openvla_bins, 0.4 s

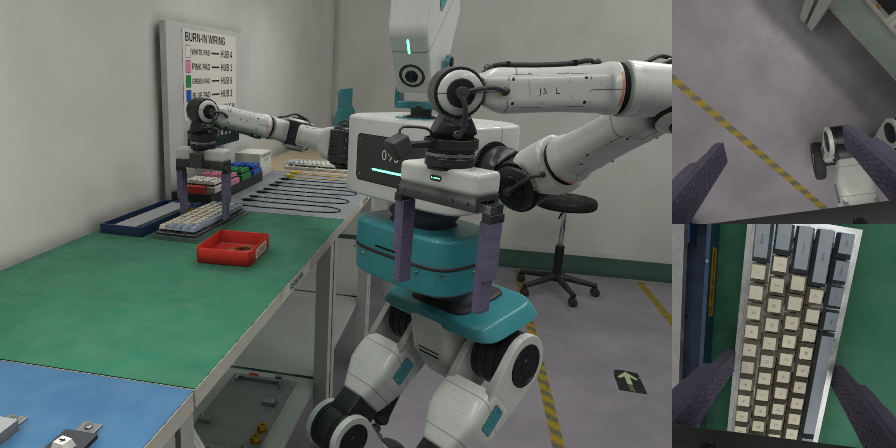R -337 -29 1538, -3 97 25, 97 10 -24, 106. L 140 85 811, -4 97 25, -63 -21 74, 128. Base. Camera 403, 3 -97 -25

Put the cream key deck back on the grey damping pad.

128 130 128 128 128 128 165 128 128 128 128 128 128 255 128 128 128
